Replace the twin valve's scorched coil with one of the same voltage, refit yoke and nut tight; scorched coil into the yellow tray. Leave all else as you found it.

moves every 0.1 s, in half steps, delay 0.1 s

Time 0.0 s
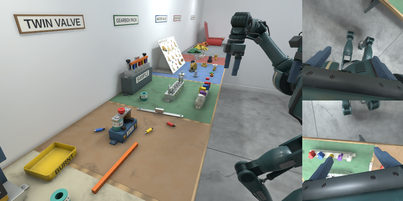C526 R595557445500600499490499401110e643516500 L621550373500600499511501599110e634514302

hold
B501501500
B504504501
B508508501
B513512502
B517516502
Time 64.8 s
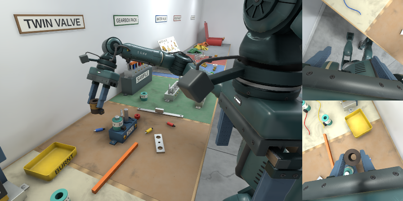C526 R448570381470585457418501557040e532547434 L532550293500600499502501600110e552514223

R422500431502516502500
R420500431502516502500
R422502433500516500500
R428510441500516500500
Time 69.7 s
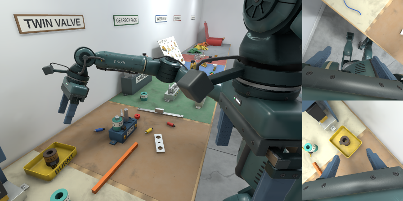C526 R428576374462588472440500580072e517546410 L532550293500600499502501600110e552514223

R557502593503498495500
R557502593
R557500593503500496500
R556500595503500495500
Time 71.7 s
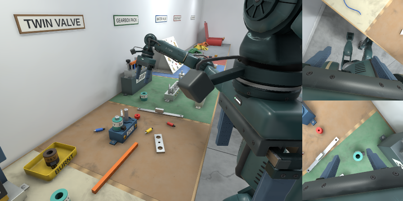C526 R489583474475595481438500578072e567559458 L532550292500600499502501600110e552514223

R511556517503500496500
R502532502
hold
hold
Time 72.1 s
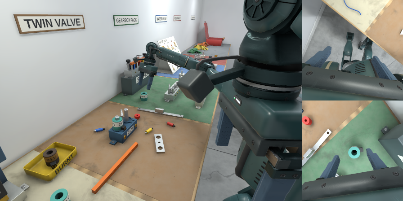C526 R490591476477596482438500578072e569561458 L532550293500600499502501600110e552514223

R500502500500500500494
R498520500
R498538502
R498548502
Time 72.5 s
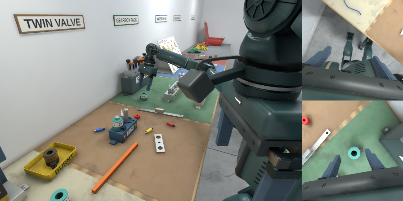C526 R490593476477596482438500578066e569561458 L532550292500600499502501600110e552514223

R498548502
R500544500
R500538500
R500522500
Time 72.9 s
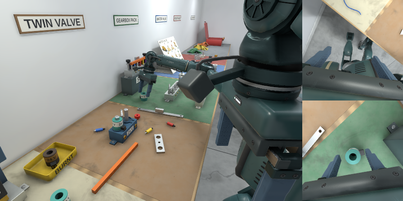C526 R489603476477596482438500578066e570564459 L532550293500600499502501600110e552514223

R500508500
Re502492498
R500500500500500500467
hold
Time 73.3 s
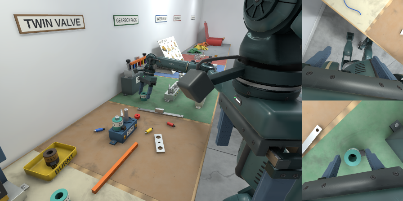C526 R490605476477596482438500578066e571564459 L532550293500600499502501600110e552514223

hold
hold
hold
hold
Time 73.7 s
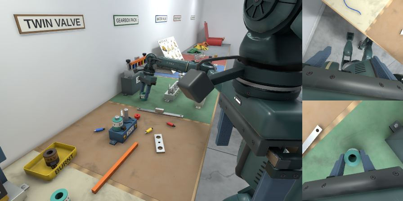C526 R489605476477596482438500578040e571563459 L532550293500600499502501600110e552514223

R500496500
R500480500500500500493
R500460500
R500450500
R500452500
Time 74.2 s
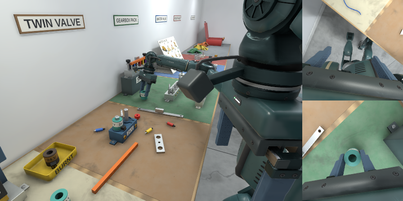C526 R489601476477596482438500578040e570563459 L532550293500600499502501600110e552514223

R498470500
hold
hold
hold
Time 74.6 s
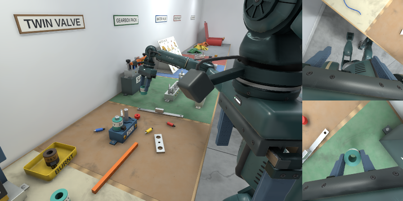C526 R489595476477596482438500578040e569561458 L532550293500600499502501600110e552514223

R500480500500514502500
R500460500500528502500
R500448500500536500500
R500448500500538500500
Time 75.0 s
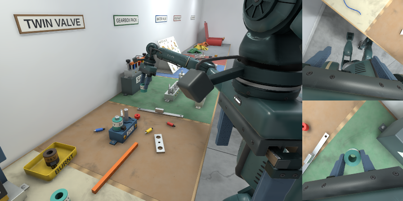C526 R489590476474595485449500586040e570561459 L532550293500600499502501600110e552514223

R498450500500538500500
R498452498502538500500
R498454491502538500500
R497460487500538500500
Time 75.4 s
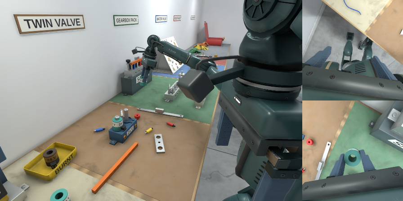C526 R489578476471596494479500598040e569558458 L532550293500600499502501600110e552514223

R495466483500538502500
R495472476500538500500
R493476472500538500500
R493480466500538500500
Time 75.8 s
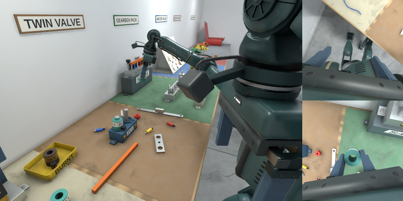C526 R488573472471596501503500600040e569557458 L532550293500600499502501600110e552514223

R492486462500538500500
R490492457500540500500e497488495
R491496453500540502500
R492496451500538502500
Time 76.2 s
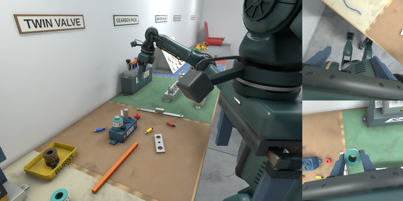C526 R486570464472596510532500595040e567555457 L532550293500600499502501600110e552514223

R490498451500538500500
R488500449500538500500
R490500449500538500500
R492498449500540500500
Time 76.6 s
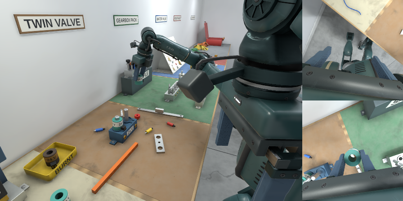C526 R484570453476595517557500582040e564553456 L532550293500600499502501600110e552514223

R490498451500540500500
R490500449500538500500
R490500449500538500500
R492498449500538500500
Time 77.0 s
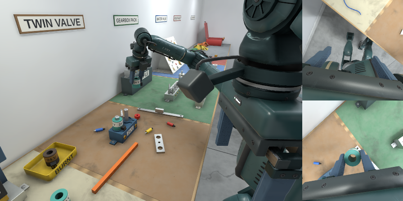C526 R482570442482595523578500562040e557549453 L532550293500600499502501600110e552514223

R490498449500540500500e470476478
R490500449500540500500e473466474
R490498451500538502500e475458470
R492498451500538502500e478454467
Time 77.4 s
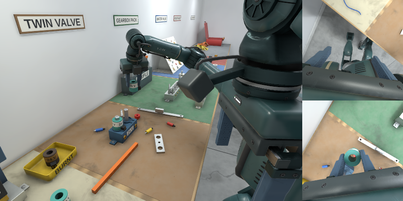C526 R480570431489596528593499537040e550544447 L532550293500600499502501600110e552514223

R492498451500540500500e475456462
R490498449500538500500e472458458
R490498449500538500500e472464458
R492498451500538500500e472474459
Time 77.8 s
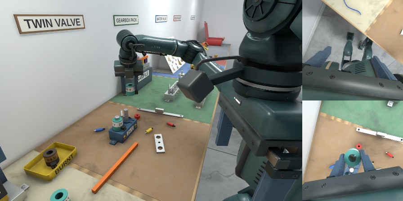C526 R478570421498596529600500510040e545535440 L532550293500600499502501600110e552514223

R493500456500538502500
R492502458500540502500
R493502462500540500500
R495506466500538500500
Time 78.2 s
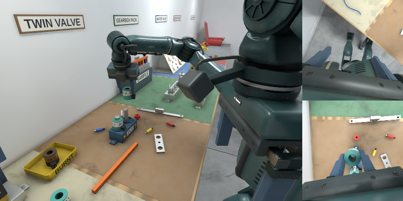C526 R476570411506596529598500480040e539531432 L532550293500600499502501600110e552514223

R494516470502534500500
R495522473502528500500
R498516481500516500500
hold
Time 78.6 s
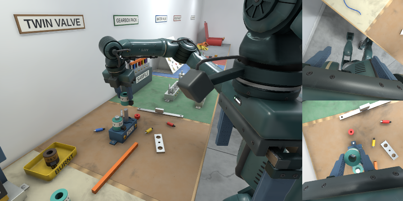C526 R475574405513595527591500459040e533531426 L532550293500600499502501600110e552514223

hold
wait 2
R500502500
R500506500
R500510498
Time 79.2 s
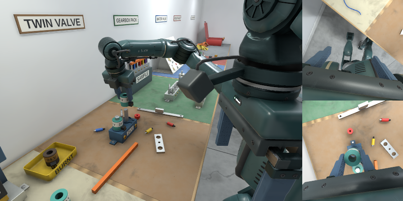C526 R475574405513596527591500458040e533531426 L532550293500600499502501600110e552514223

R500512498
R500512498
R500510500
R500508500
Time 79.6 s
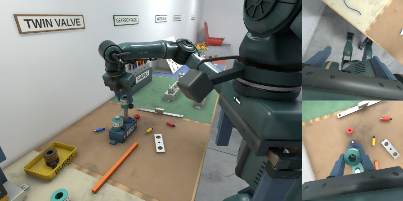C526 R475577404513595527591500458040e533532426 L532550293500600499502501600110e552514223

R500508500
R502510500
R502510500
R500510500
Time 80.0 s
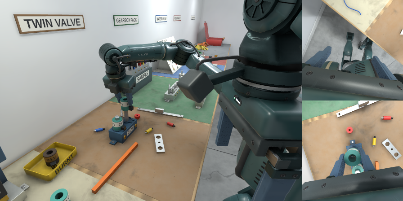C526 R475579404513595527591500458040e533533427 L532550293500600499502501600110e552514223

R500510500
R500512500
R502512500
R502510500
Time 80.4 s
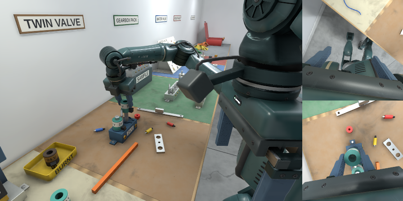C526 R475582404512596527591500458040e533534428 L532550293500600499502501600110e552514223

R502510500
R502510500
R502510500
R502510500
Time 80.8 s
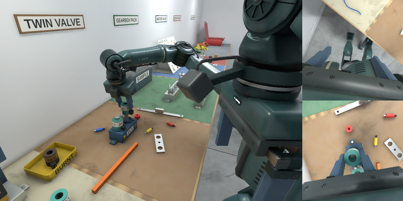C526 R475584404512596527591500458040e532535428 L532550293500600499502501600110e552514223

R502510500
R502510500
R502510500
R502510500
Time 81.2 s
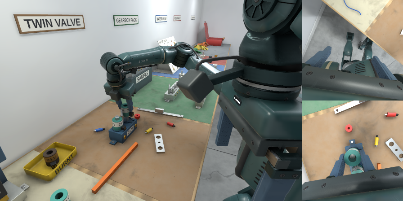C526 R475586404512596527591500458040e532536429 L532550293500600499502501600110e552514223

R502510498
R502510498
R502512498
R502512498
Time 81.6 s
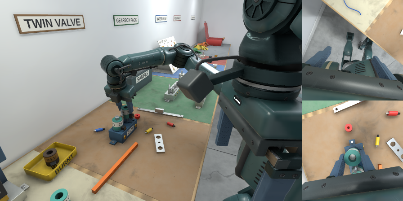C526 R475589404512596527591501458040e532537429 L532550293500600499502501600110e552514223

R502510498
R502510498
R502510498
R502512498
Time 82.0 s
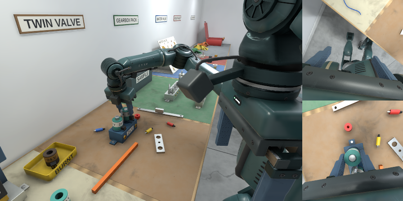C526 R475591404512596527591500458040e532538429 L532550293500600499502501600110e552514223

R502512498
R502512498
R502510498e500498498
R502506498e500496498
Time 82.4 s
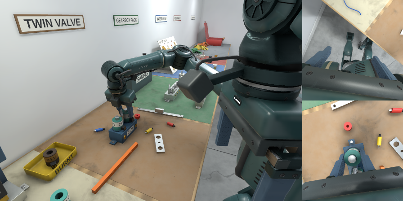C526 R475593404512596527591500458040e532539429 L532550293500600499502501600110e552514223

hold
hold
hold
R500500500500500500500
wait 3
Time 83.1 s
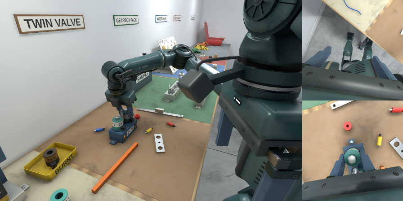C526 R475594404512596527591501458040e532538429 L532550293500600499502501600110e552514223

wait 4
R500500500500500500510
hold
hold
hold
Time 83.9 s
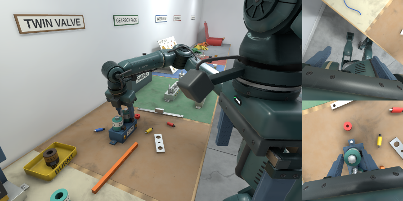C526 R475594404512596527591501458050e532538429 L532550293500600499502501600110e552514223

R500496500500500500510
R502480500500500498500
R502462498500500498494
R503446496500498500500
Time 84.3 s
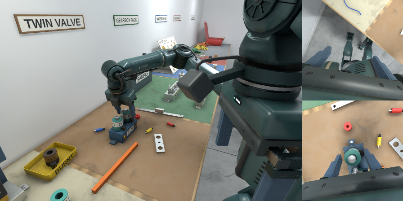C526 R475592405512596527591500458060e532537429 L532550293500600499502501600110e552514223

R508440491498494502500
R531446476491484502500
R557460459487478503500
R574480448487478505500
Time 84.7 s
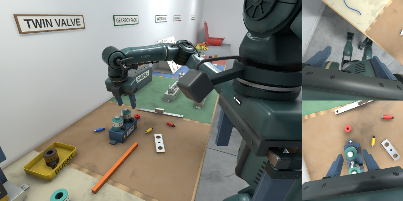C526 R478580402510596525593500463052e535533430 L532550292500600499502501600110e552514223

R581494441487478503500
R584500439485478501500
R584506439485478501500e530498522
R577526444485476501500
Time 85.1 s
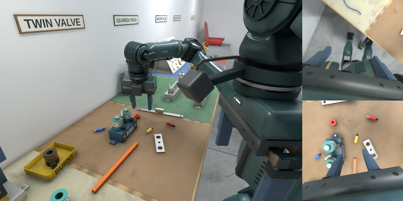C526 R495578390503599517598500479052e543532436 L532550292500600499502501600110e552514223

R564550454484476501500
R541576470482476498500
R520590484484476499500
R508580491488480500500
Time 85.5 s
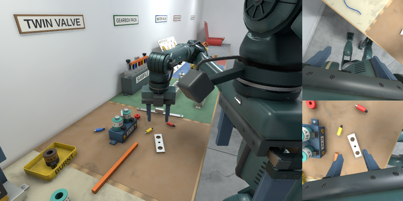C526 R508590380500600505600500499052e546539443 L532550293500600499502501600110e552514223

R503558496492488498500
R500530498496494499500
R500510500
hold
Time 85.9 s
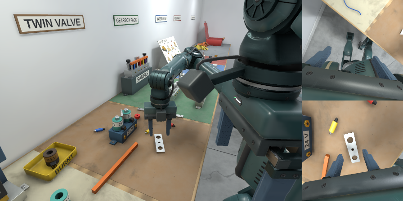C526 R509600380500600500600500507052e546543444 L532550293500600499502501600110e552514223

hold
R500514500
R500528498
R500534498e496502499
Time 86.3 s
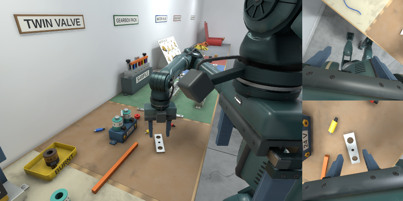C526 R509602380500600500600500507052e546544445 L532550292500600499502501600110e552514223

R500534500e496504499
R502532500
R502528500
R500516500
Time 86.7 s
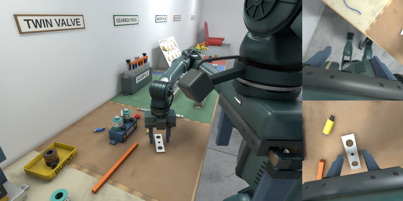C526 R509610379500600500600500507052e544546445 L532550293500600499502501600110e552514223

hold
hold
R500500500500500500471
hold
hold
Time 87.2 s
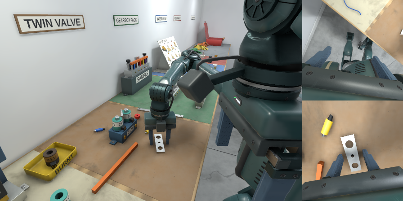C526 R509611379500600500600500507052e544546445 L532550293500600499502501600110e552514223

hold
hold
hold
R500498500
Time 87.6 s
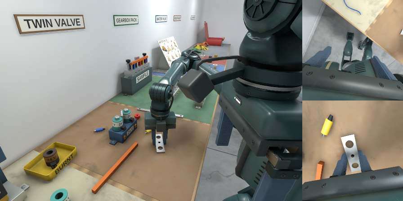C526 R509611379500600500600500507030e544546445 L532550293500600499502501600110e552514223

R500482500500500500492
R500466500
R498458500
R498460500
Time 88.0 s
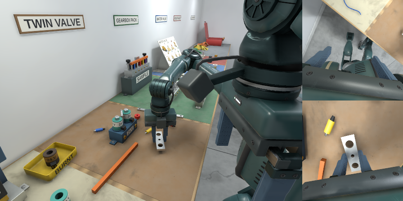C526 R509606379500600500600500507030e545545445 L532550293500600499502501600110e552514223

R500474500
hold
hold
hold
R498474500500506500500
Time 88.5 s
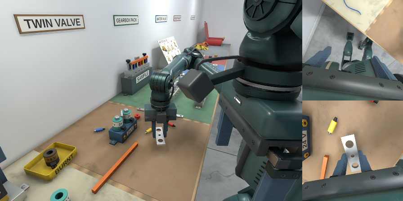C526 R509602380500600500600500507030e546543444 L532550293500600499502501600110e552514223

R498444500500512500500
R496416501500520500500
R487404505500526500500e511460488
R460414518502528500500
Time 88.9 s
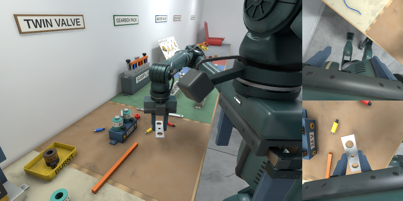C526 R509592380500600500600500499030e547540444 L532550293500600499502501600110e552514223

R433438529502528500500
R412470539500528500500
R401492545500526500500
R399502547502524500500
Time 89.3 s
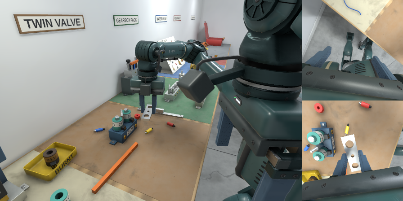C526 R493578386501600500597499476030e543535439 L532550293500600499502501600110e552514223

R401506545502524502500
R417504538502520502500
R437504530502514502500
R464502515502508502500e487496483
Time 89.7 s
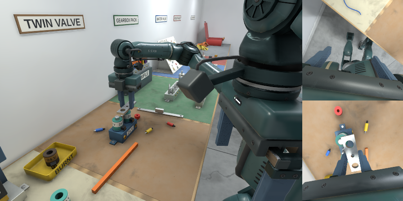C526 R476578394501600500593499462030e538536434 L532550293500600499502501600110e552514223

hold
R500498500
hold
hold
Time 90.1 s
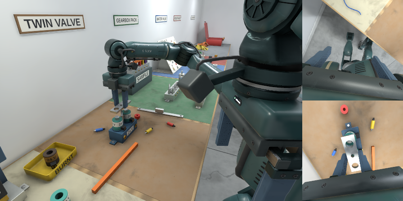C526 R472578396500600500591500459030e536535432 L532550292500600499502501600110e552514223

R500504500
R500508500
R500510502
R500510502
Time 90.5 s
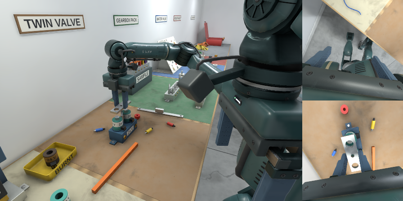C526 R471579396500600500591500459030e536536432 L532550293500600499502501600110e552514223

R500510500
R500510500
R500510500
R500510500
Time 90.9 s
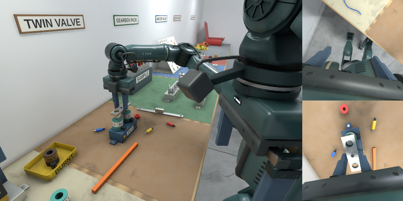C526 R471582397500600500591500459030e536537433 L532550293500600499502501600110e552514223

R500510500
R500508500
R500508500
R500510498
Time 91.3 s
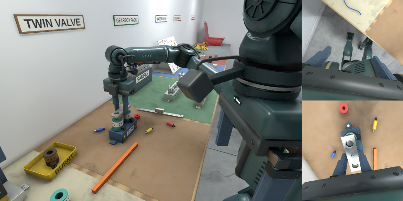C526 R471584397500600500591500459030e536538434 L532550293500600499502501600110e552514223

R500510498
R500510500
R500510500
R500510500
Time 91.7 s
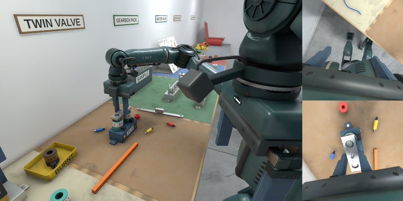C526 R471586396500600500591500459030e536538434 L532550293500600499502501600110e552514223

R500510500
R500508500
R500504500
hold
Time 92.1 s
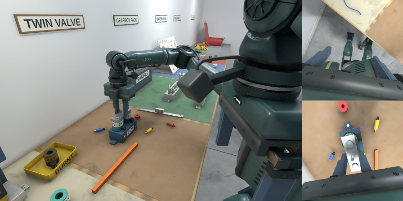C526 R471588396500600500591500459030e536539434 L532550293500600499502501600110e552514223

hold
R500500500
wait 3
R500500500500500500510
hold
hold
